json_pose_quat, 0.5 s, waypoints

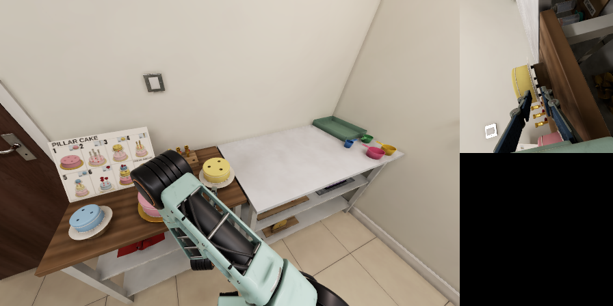R 480 210 51, 100 -4 -9, -9 0 -100, 26. Base. Camera 7 135 650, 80 0 -60, 0 -100 0
{"arm": {"position": [0.480, 0.210, 0.051], "rotation": [0.469, -0.511, 0.531, -0.487], "gripper": 0.026}, "base": [0.000, 0.000, 0.000]}

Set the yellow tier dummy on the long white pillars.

{"arm": {"position": [0.512, 0.219, 0.049], "rotation": [0.450, -0.490, 0.551, -0.504]}}
